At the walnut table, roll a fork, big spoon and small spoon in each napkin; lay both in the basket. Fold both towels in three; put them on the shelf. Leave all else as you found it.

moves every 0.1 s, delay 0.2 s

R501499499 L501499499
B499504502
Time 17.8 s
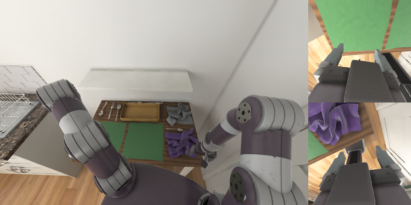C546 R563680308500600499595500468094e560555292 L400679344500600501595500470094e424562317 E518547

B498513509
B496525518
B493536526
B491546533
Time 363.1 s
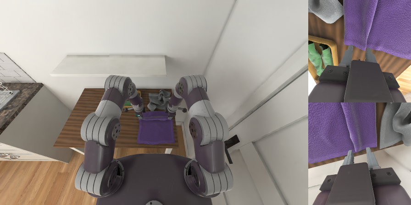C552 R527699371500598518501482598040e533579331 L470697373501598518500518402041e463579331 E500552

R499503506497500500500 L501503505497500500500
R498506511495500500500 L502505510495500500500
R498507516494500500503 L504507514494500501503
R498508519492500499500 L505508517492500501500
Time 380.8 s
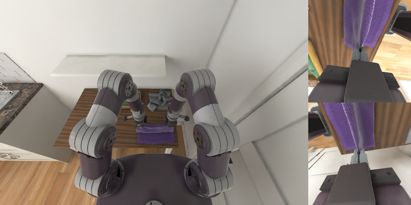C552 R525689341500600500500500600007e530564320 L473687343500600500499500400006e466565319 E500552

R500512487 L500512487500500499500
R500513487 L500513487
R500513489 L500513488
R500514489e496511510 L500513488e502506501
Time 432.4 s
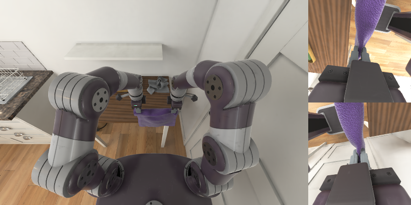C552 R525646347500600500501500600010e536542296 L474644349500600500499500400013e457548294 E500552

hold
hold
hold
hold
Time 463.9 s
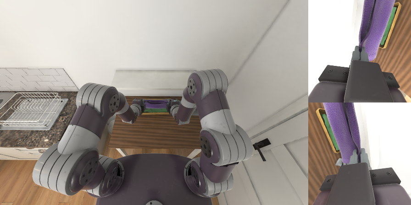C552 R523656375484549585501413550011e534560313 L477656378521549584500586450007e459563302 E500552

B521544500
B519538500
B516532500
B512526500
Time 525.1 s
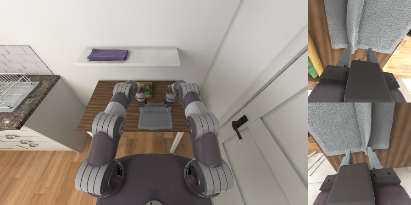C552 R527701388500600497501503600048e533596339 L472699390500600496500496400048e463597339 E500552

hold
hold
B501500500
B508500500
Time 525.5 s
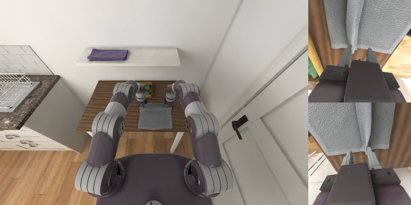C552 R527701388500600496501504600045e533596339 L472699390500600496500496400045e463597339 E500552

B521500501
B534500502
B541500502
B540501502
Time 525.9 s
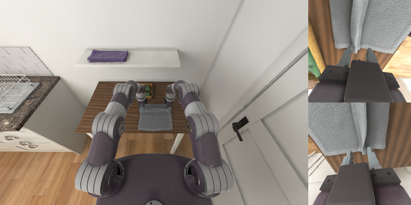C551 R527700389500600497501503600045e533596340 L472699391500600497500497400045e463597340 E500552

B532501502
B518500501
hold
hold
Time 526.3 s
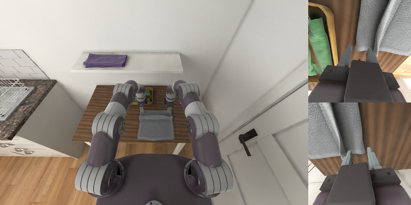C552 R527702386500600496501504600045e533596334 L472700388500600496500496400045e463597335 E500552

hold
hold
hold
hold
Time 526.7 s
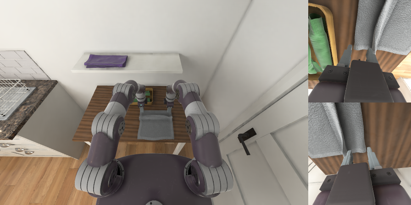C552 R527700388500600497500503600045e533595340 L472699390500600497500497400045e462597341 E500552

hold
hold
hold
hold
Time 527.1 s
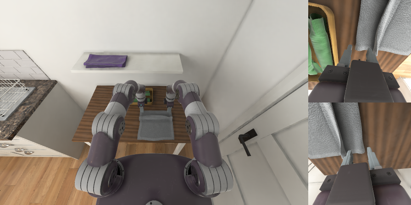C552 R527701387500600496501504600045e533596338 L472699389500600496500496400045e463597339 E500552

R500501500 L500501500
R500503499 L501503499
R500506498499500500500 L502506498499500500500
R500508498 L502508498
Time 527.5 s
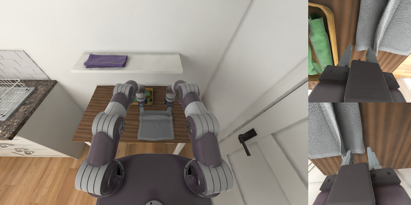C552 R527701388500600496501504600045e533596339 L472700390500600496500496400045e463597339 E500552

R499510499499500500500 L503511498499500500500
R499512499499500500500 L504512498499501500500
R499512499498501500500 L503512498498501500500
R500512498 L503512498
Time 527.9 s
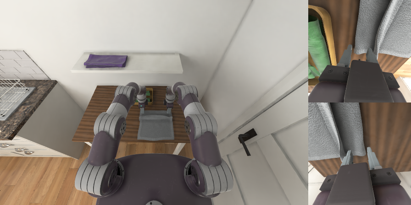C552 R526706388500600494500506600045e533600340 L473704389499600494500494400045e463601340 E500552

R500511498499500501500 L503512498499500499500
R500509498 L502509498
R500506499499500500500 L501506498499500500500
R499504499 L501504498
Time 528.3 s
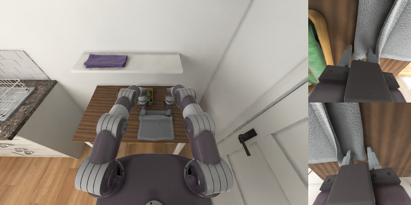C552 R526711387500600492501508600045e533606341 L475710389500600492499492400045e464608341 E500552

L501502499
hold
hold
hold
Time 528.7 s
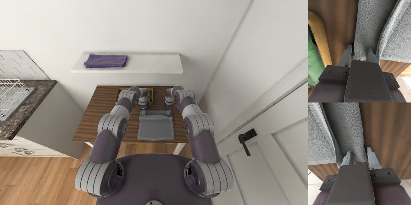C552 R526713387500600491501509600045e533609341 L475712389500600491499491400045e464610341 E500552

R500500499 L500500499
hold
R500500498 L500500499
R500500498
R500501499 L499500498
L500501498
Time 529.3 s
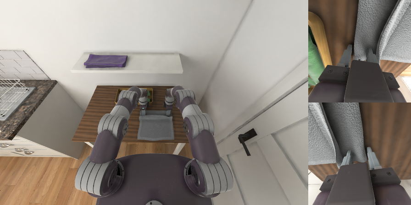C552 R526713387500600491501509600045e533609341 L475712389500600491499491400046e465611341 E500552

L500501499
R500500499500500500496 L500500499500500500496
hold
R500500499501500500496 L500501499501500500495
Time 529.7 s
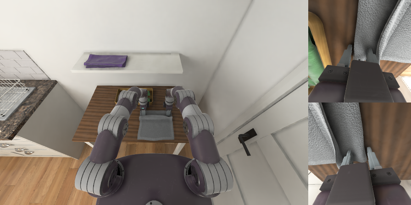C552 R526713387500600491501509600045e533609341 L475712389500600491499491400046e465611341 E500552

hold
R500501499500500500497
R500501500500500500490
R500500500501500500497 L500500499500500500496
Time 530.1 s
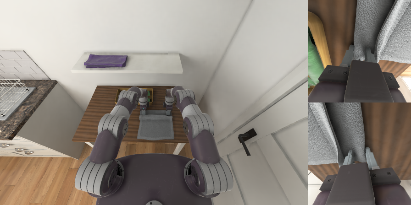C552 R526713387500600491501509600037e533609341 L475712389500600491499491400037e465611341 E500552

R500501500501500500505
R500501499500500500497 L500501500500500500496
hold
hold
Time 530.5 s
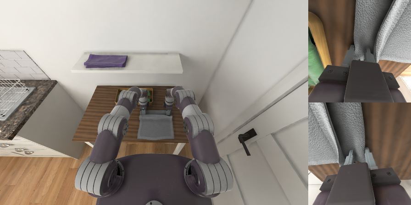C552 R526713387500600491501509600033e533609341 L475712389500600491499491400033e465611341 E500552

hold
R500500499500500500496 L499501499501500500495
hold
R500501500501500500497 L500501499
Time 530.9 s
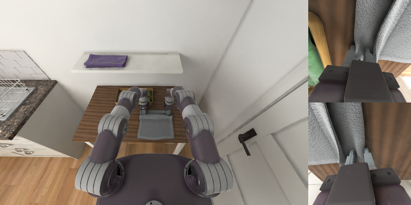C552 R526713387500600491501509600025e533609342 L475712389500600491499491400026e465611342 E500552

hold
R500501500500500500497 L499501499500500500495
hold
R500500500501500500496 L500501498500500500495
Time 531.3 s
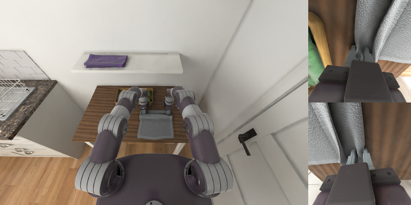C552 R526713387500600491501509600022e533609342 L475712389500600492499492400026e465611342 E500552

hold
R500501499501500500495 L499501498500500500494
hold
R500500499500500500495 L499501498500500500496
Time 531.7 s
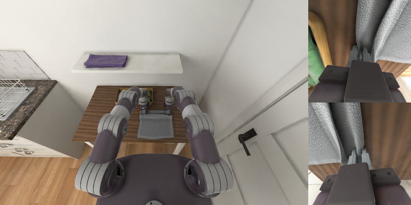C552 R526713387500600491501509600017e533609341 L475712389500600492499492400018e465611341 E500552

hold
R500501500500500500494 L499502498499500500496
hold
L499502498500500500497
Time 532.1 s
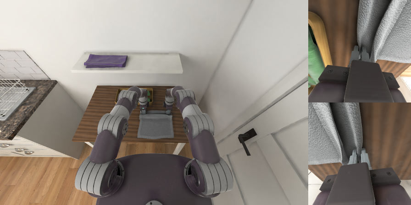C552 R526713387500600491501509600013e533609341 L475712389500600492499492400011e464610341 E500552

hold
R500501500501500500495 L499502499
hold
L499501499500500501497
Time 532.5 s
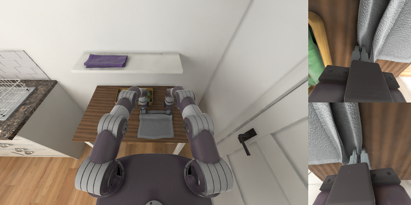C552 R526713388500600491501509600012e533609342 L475711389500600492499492400007e464610342 E500552

hold
hold
hold
R500500498 L499501497
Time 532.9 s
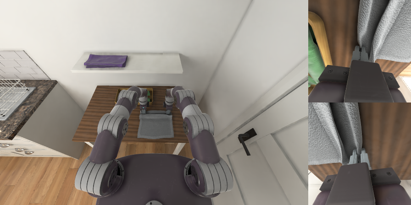C552 R526713388500600491501509600012e533609342 L475711389500600491499491400005e464610342 E500552

R500499495 L499501495
R500499491 L499501491
R500499487 L499501487
R500500484 L499501484
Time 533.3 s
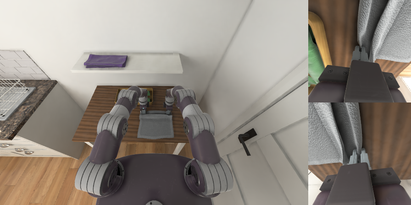C552 R526713386500600492501508600012e533608341 L475711388500600492499492400005e464609341 E500552

R500500483 L499501482
R500500482 L499501482
R500500482 L500501482
R500500484 L500501483
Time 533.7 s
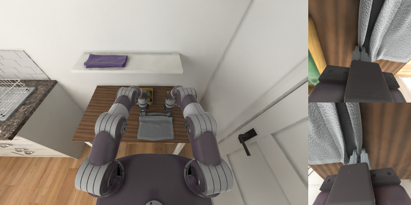C552 R526713380500600492501508600012e533603340 L475711382500600492499492400005e465604340 E500552

R500500486 L499501485
R500500490 L499501489
R500500493 L500501493
L500502495
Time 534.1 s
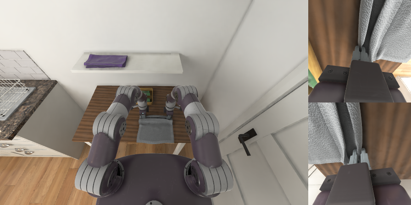C552 R526713374500600492501508600012e532599338 L475711377500600492499492400005e465600338 E500552

hold
hold
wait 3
R500498498501500500500 L499499495500500500500
R500495496502500500500 L499497493501500500500
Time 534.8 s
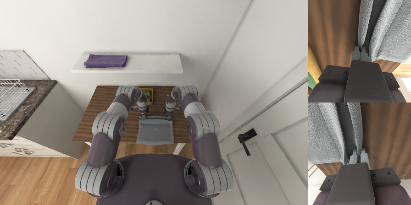C552 R526713373500600491501509600012e532598338 L475711376500600492499492400005e466599338 E500552

R500492493503500500500 L499494491503501500500
R500489491505500500500 L499491489505501500500
R500486489507500500500 L499488488507500499500
R500485487508500500500 L499486486508500499500
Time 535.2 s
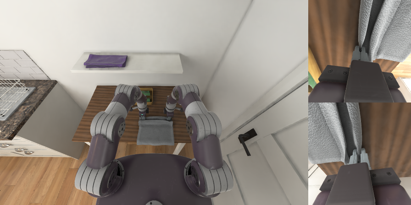C552 R526711371500600495501505600012e532595336 L475709373500600495498495400005e466596336 E500552

R500485486509500501500 L499486486508500498500
R500486486509500502500 L500486486509500498500
R500486486510500502500 L500486486510501498500
R500486486511499502500 L500486487511501497500
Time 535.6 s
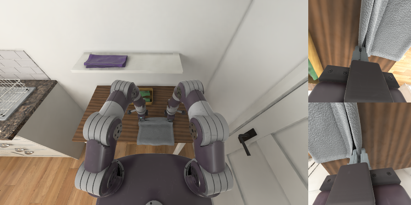C552 R526705365498600508501492600012e532585332 L474704368503600507499508400005e465586332 E500552

R500486486511499502500 L499486487511500497500
R500486486511500502500 L500487486511501497500
R499486486511499502500 L500487485512501496500
R499487486512499502500 L500486486512501496500
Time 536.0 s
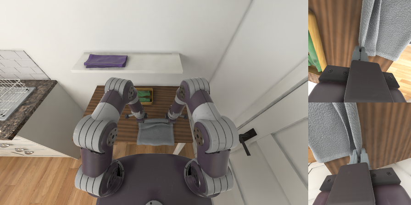C552 R526699360496597525501475597011e532577325 L474698362506597524498524403005e465578326 E500552

R499487486513499503500 L500486486512501497500
R500486486512499503500e502494484 L500486486513502497500e500496492
R500486486512499502500 L500486486513502497500e499495492
R500486485513498502500 L500486486513502497500
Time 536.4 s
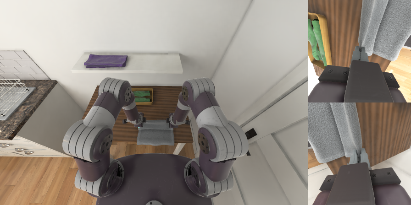C552 R526693354492590542501458591011e533572319 L474692356512591541498541409005e464572319 E500552

R500486485513498503500 L500487486513502496500
R499487486513499503500 L500487486513502496500
R499488487512499502500 L500487487513502497500
R500489488511498501500 L500489489511502497500
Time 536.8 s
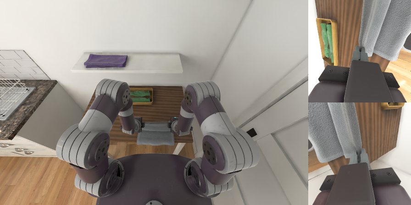C552 R526687348488580558501441581011e534571313 L474686350518580557498558419005e463571315 E500552

R500492491508499501500 L500492491508501498500
R500494494506499501500 L500494494506501499500
L500497497
hold
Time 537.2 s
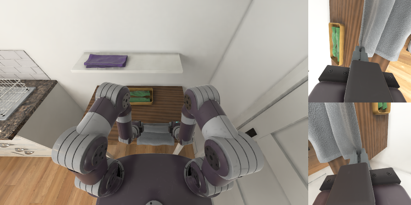C552 R526683344485571569501431572011e533573311 L474682346522571567498569428005e463572313 E500552

hold
R500499499
hold
hold
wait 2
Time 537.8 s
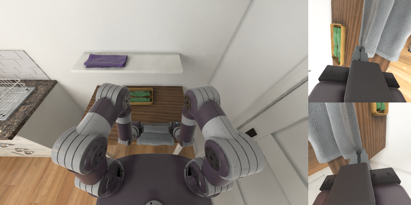C552 R526682344485570570500429571011e533573310 L474681346522570568498570429005e463573313 E500552

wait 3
R500500500 L500499500
R500500501 L500499501 B498500500
R500499502 L499499503 B497500500
R500498503 L499499503 B495500500
R499499505 L500499504 B494500500
R499499506 L500499506 B493499500
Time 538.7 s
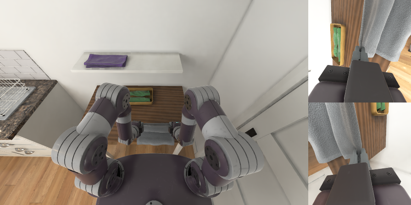C552 R526682344485570570500430571011e534573310 L474682347522570568498570429005e463573313 E500552

R500499507 L499499508 B492499500
R500499509 L500499509 B491500500
R500499510 L500499509 B490500500
R499499510 L498499510 B488499500
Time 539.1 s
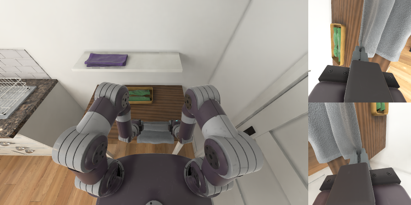C552 R526682347485570570500430571011e534573311 L474682350522570568498570429005e462573314 E500552

R499499511 L498499511 B487499500
R500498512 L500498512 B487499500
R500499512 L499499513 B486499500
R499499514 L499499514 B485499499
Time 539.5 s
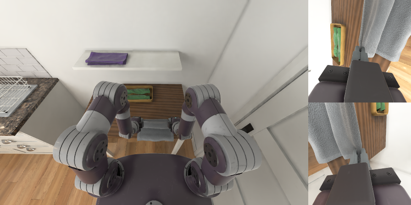C552 R525682353485570570500429571011e535573312 L474682355522570568498570429005e461572315 E500552

R499499514 L499499514 B485500499
R499499514 L499499515 B485500500
R499499515 L498499515 B484499500
R499498516 L498499515501499500500 B483499500
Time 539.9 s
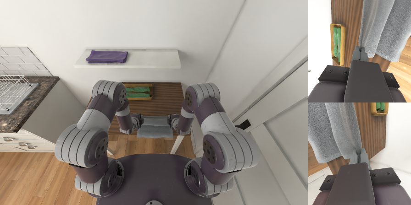C552 R525682359484570570500430571011e535573314 L473681361522570568498570429005e459573317 E500552

R500498515 L500498515 B483499500
R500498515 L499498516 B483499500
R499499516 L499499516 B483499500
R499499516 L499499516 B484499500
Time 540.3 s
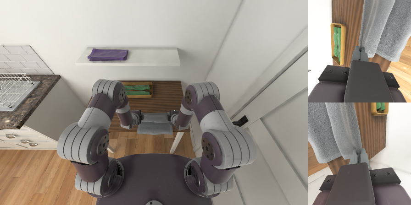C552 R525682366485570570501430571011e535573316 L473681368522569569499570429005e458573318 E500552

R499499516 L498499515 B484499500
R499499515 L498499515 B484499500
R499498514 L499499514 B484499500
R500498513 L499499514 B485499500
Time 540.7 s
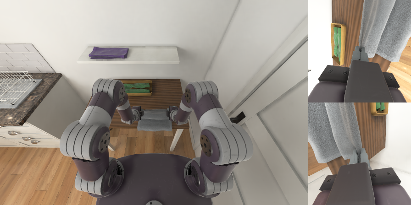C552 R524683374484570570500430571011e536574318 L472681376522569569499570429005e457574321 E500552

R500499513 L499499513 B486500499
R499499513 L499499513 B486500499
R499499513 L499499513 B487499500
R499499511 L499499510 B488499500
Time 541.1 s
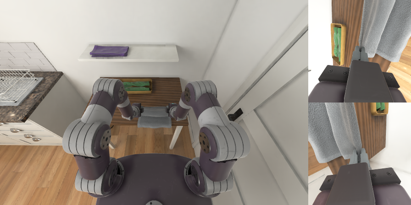C552 R524682380484570570501430571011e536575320 L472682382522569569499570429005e456575323 E500552

R500499509 L499498510 B489499500
R500498509 L499498509 B490499500
R500499508 L499499508 B491500500
R500499507 L500499507 B492500500
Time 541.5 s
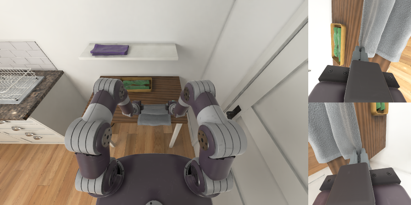C552 R523682386484570570501430571011e536577322 L472681388522569569499571429005e456576324 E500552

R499498505 L499499506 B493500500
R500499504 L499499504 B495500500
R500499503 L500499502 B496500500
R500499502 L500499502
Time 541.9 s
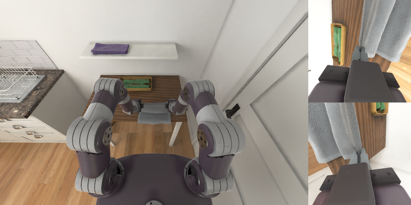C552 R523682389484570570501430571011e536577323 L472681391522569569499571429005e456577325 E500552

B498500500
hold
hold
hold
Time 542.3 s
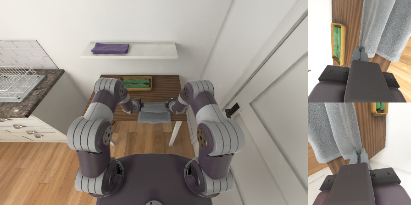C552 R523682390484570570501430571011e536578323 L472681392522569569499570429005e456578326 E500552

hold
R500496500 L500496500
R500493501 L500493501
R500492500 L500492501
